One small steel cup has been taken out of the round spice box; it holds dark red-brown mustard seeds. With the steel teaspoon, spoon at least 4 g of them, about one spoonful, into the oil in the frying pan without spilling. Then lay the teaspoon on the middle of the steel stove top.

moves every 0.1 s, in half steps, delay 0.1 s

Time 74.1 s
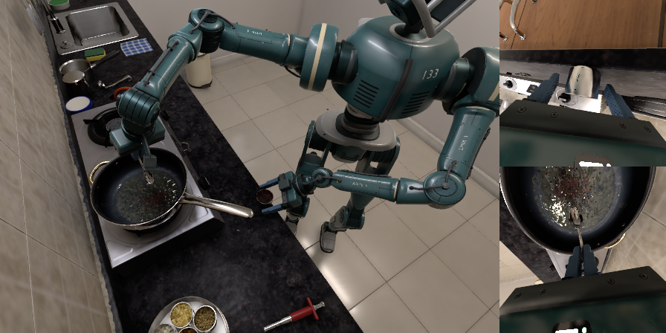C553 R432637364464592519426485434006e476584425 L520697366418558495506500400085e630641343

R491486514492514493500 L547464503
R488482521486520491500 L560450503
R485478526482526489500 L567440503e555464464
R483476530480530487500 L570430503e555454464
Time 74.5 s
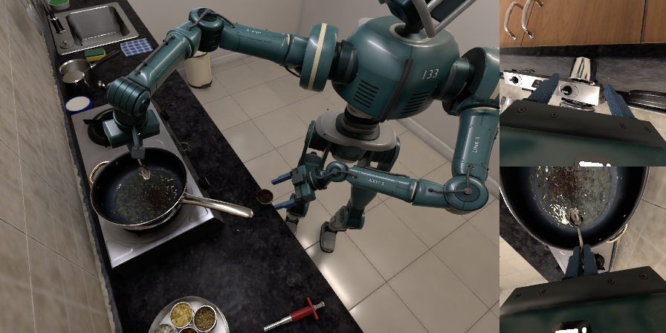C553 R430633368473595515417485447006e476585428 L532688367418558495506500400085e641636336

R481478531479530488500 L570426503e555450467
R482486533478530491500 L564432502e550454473
R481492534477530492500 L555440504e545460479
R479498535476530495500 L538456504e530470487
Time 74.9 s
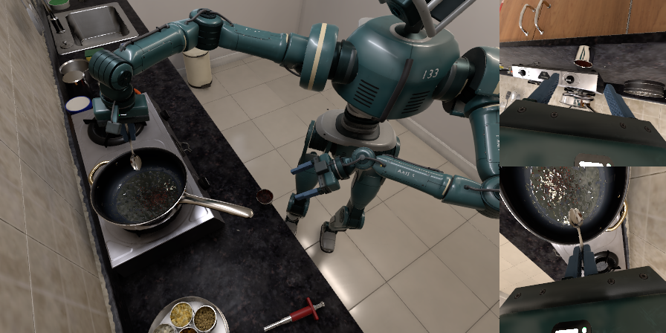C553 R426630375482598504406485469006e475589436 L545673367418558495506500400085e652627330

R479504538476530498500 L524472502e518476491
R479510538476528498500 L510488500e508490497
R477512537474528499500 L503496500
R479510535474530499500
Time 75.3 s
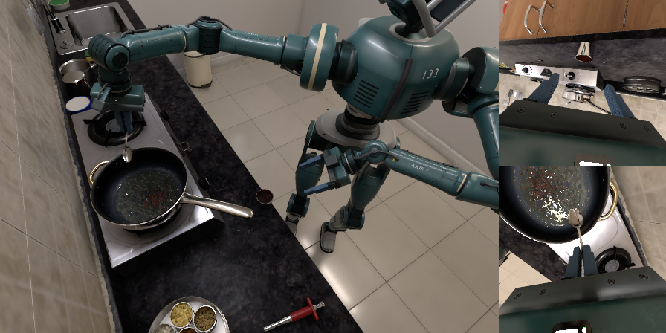C553 R421631383484598489402483492006e474600446 L548669368418558495506500400085e654624329

R481512534474530499500
R479512533474530499500
R479512533477530499500
R479512533477530499500
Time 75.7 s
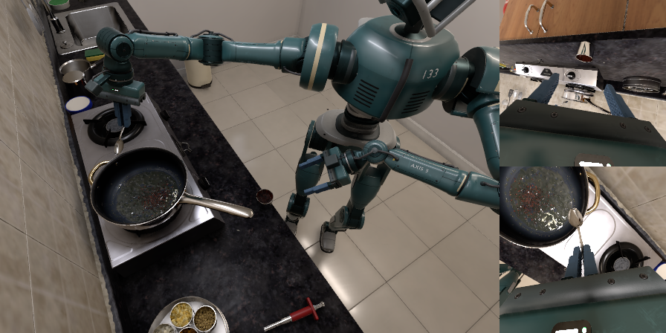C553 R417633390480595475403485517006e476614451 L548669368418558495506500400085e654624329

R480512530476530501500
R480514527474530499500
R481516524474528499500
R482524523476528501500e522554516
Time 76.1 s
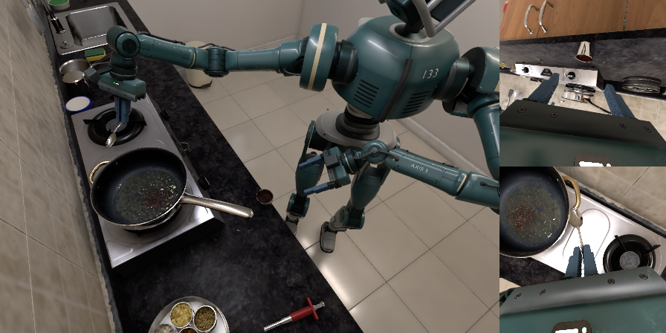C553 R412636396475589462409491540006e479627454 L548669368418558495506500400085e654624329

R486536518475530503500e526558518
R492554513476530505500
R498568507478528507500
R503580500480526507500
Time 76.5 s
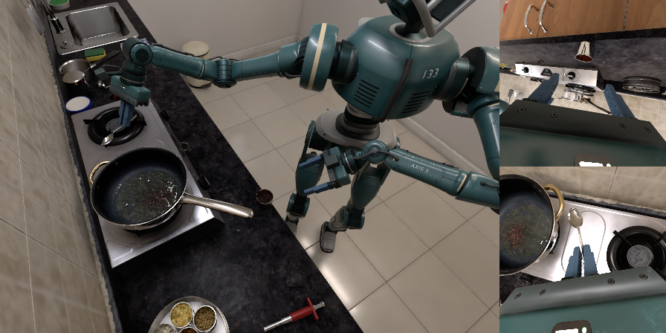C553 R410647399463581454420497560006e486641458 L548669368418558495506500400085e654624329

R505582496483522508500
R505580496489516506500e548570491
R502572499494510505500e541562472
R500556497497504502500e533550463
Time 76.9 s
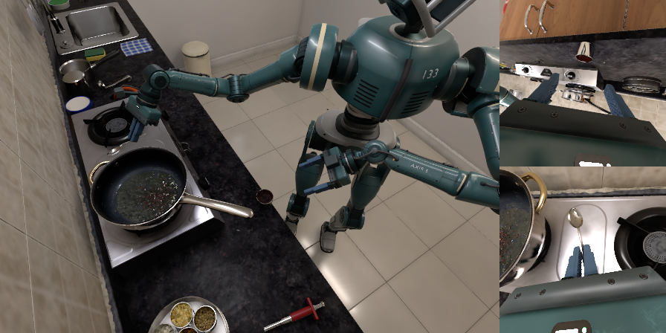C553 R411664399453575453428500570006e497656456 L548669368418558495506500400085e654624329

R500542497e524536465
R502528499e514524472
R501516502e509514481
R500508500
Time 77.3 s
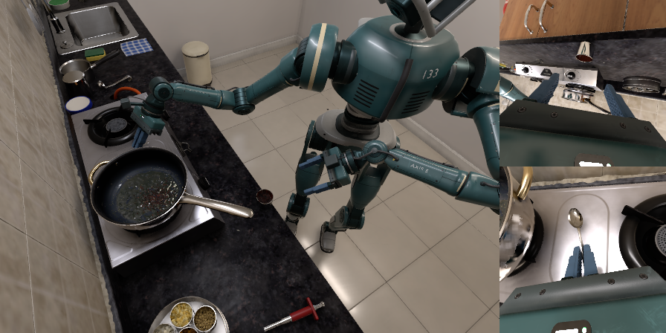C553 R411670399453574452428500570006e500662450 L548669368418558495506500400085e654624329

hold
R500500500
hold
hold
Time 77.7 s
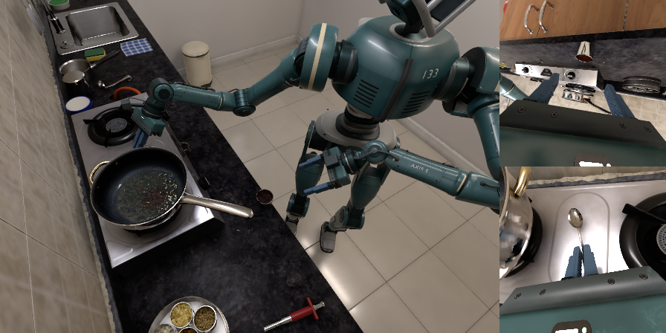C553 R411671399453574452428500570006e500662450 L548669368418558495506500400085e654624329

hold
hold
hold
hold
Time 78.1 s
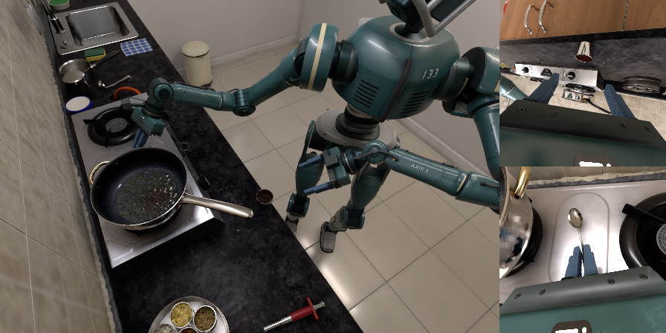C553 R411671399453574452428500570006e500662450 L548669368418558495506500400085e654624329

hold
hold
hold
hold
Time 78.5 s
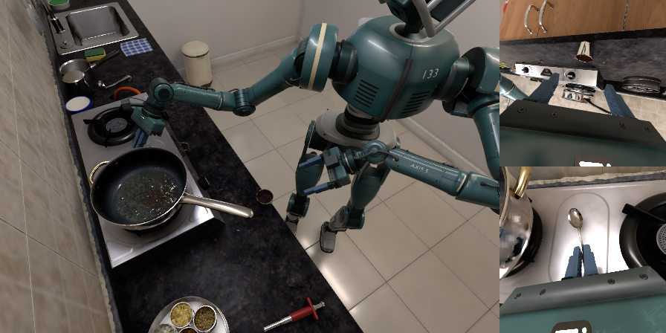C553 R411671399453574452428500570006e500662450 L548669368418558495506500400085e654624329

hold
hold
hold
hold
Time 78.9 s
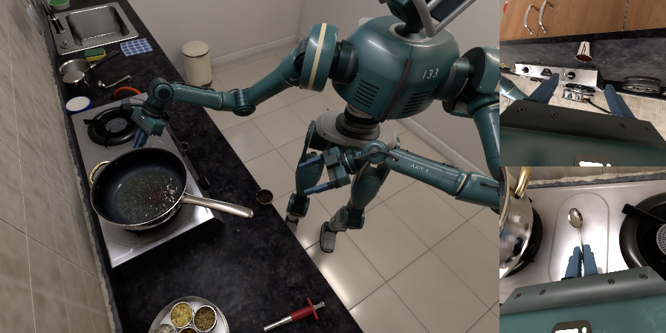C553 R411671399453574452428500570006e500662450 L548669368418558495506500400085e654624329

hold
R500502500
R500506500
R500510500
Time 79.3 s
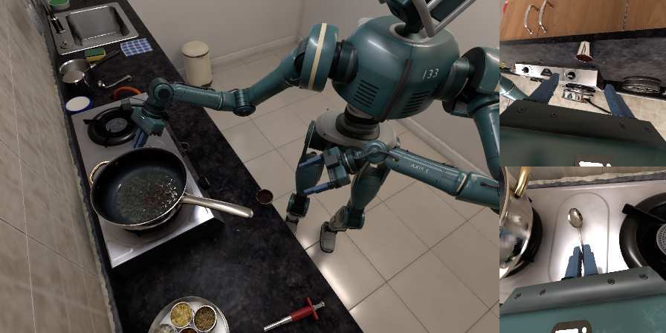C553 R411671399453574452428500570006e501662450 L548669368418558495506500400085e654624329

R500510500
R500510500
R500510500
R500512500
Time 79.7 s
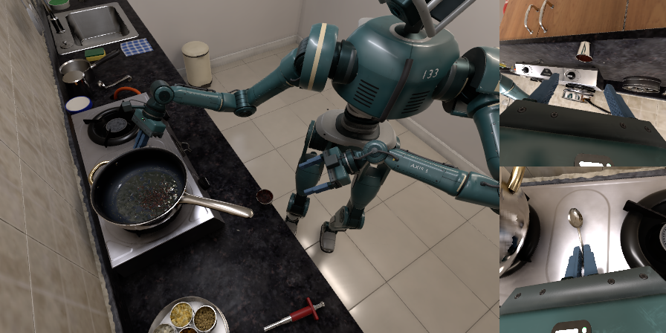C553 R411673399453574452429500570006e501663449 L548669368418558495506500400085e654624329

R500510500
R500510500
R500500500
hold
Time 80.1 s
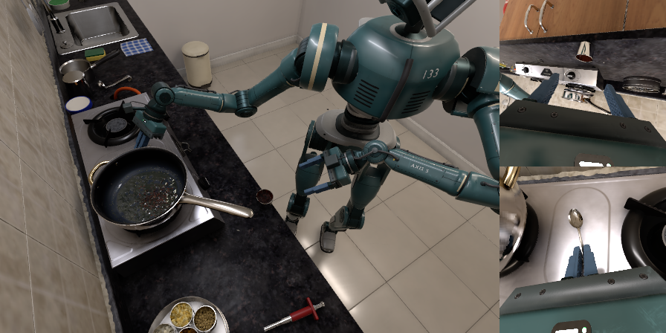C553 R411674399453574452429499570006e502663449 L548669368418557495506500400085e654624329

hold
hold
hold
hold
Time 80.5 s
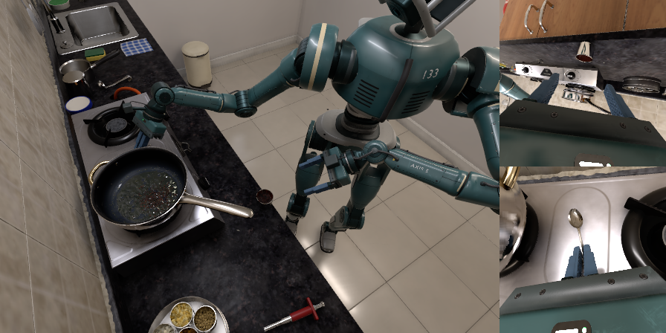C553 R411674399453574452429500570006e502663449 L548669368418558495506500400085e654624329

R500500500500500500520
hold
R500498500
hold
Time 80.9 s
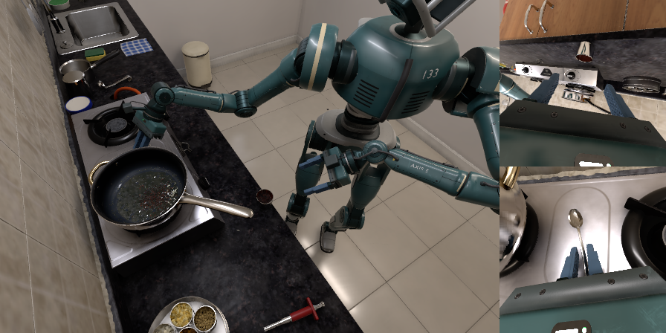C553 R411674399453574452429500570025e502663449 L548669368418558495506500400085e654624329

hold
hold
hold
hold
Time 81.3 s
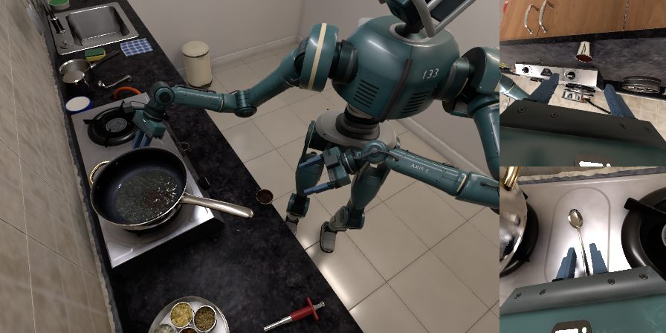C553 R411674399453574452429500570026e502663449 L548669368418558495506500400085e654624329

hold
R503494500
R506484505
R514466512
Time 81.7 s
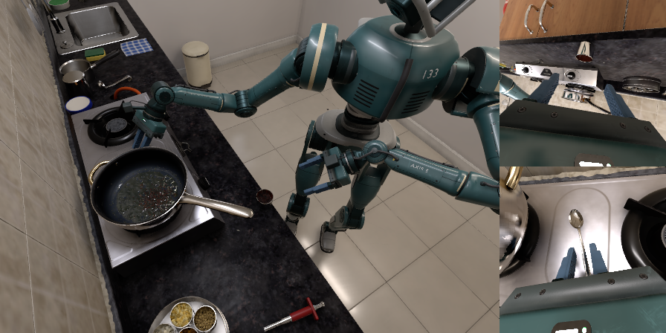C553 R411673399453574452429500570026e502663449 L548669368418558495506500400085e654624329

R523450518
R538434524e504504495
R550424530e505506494
R559418533
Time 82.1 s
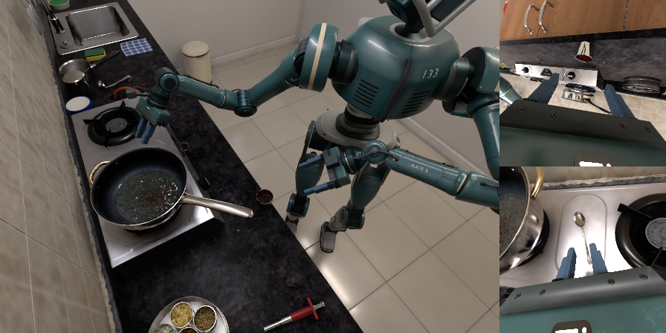C553 R419659404453574452429499570026e502664450 L548669368418558495506500400085e654624329

R562418534
R559422533
R551432529e489484523
R538452521e491484524
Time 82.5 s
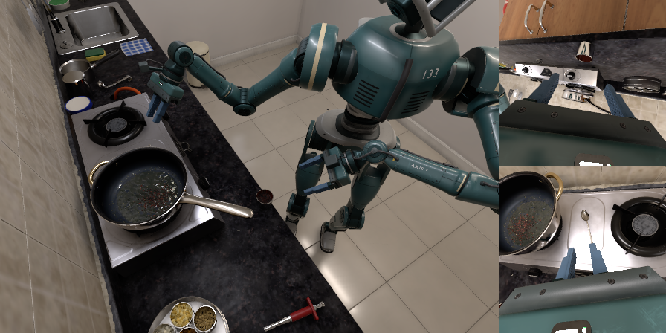C553 R431643411453574452429499570026e501662453 L548669368418558495506500400085e654624329

R525468514
R512484506
hold
hold
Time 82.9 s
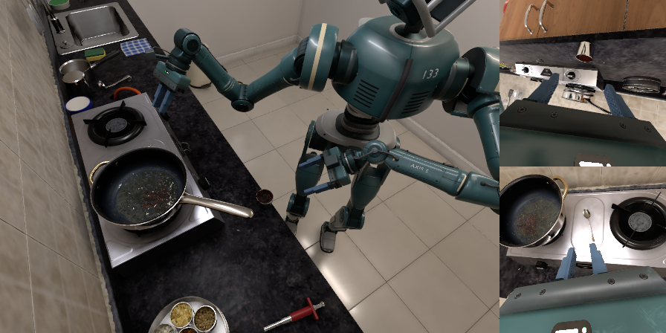C553 R435639413453574452428499570026e500660454 L548669368418558495506500400085e654624329

hold
hold
hold
hold
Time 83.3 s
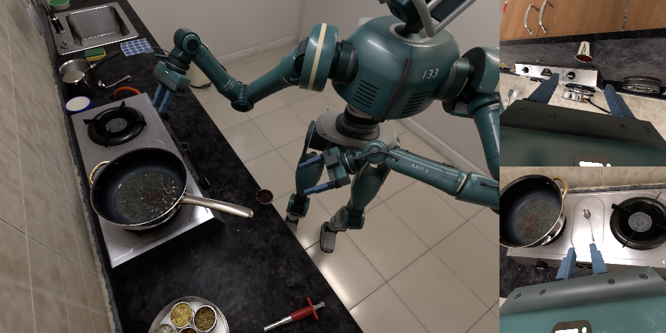C553 R435639413453574452428500570026e500660454 L548669368418558495506500400085e654624329

hold
hold
hold
hold
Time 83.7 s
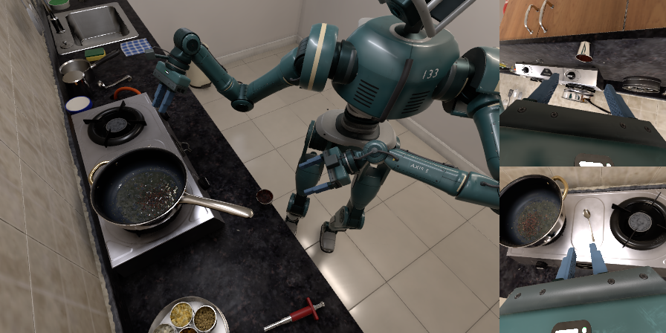C553 R435639413453574452428500570026e500660454 L548669368418558495506500400085e654624329

hold
hold
hold
hold
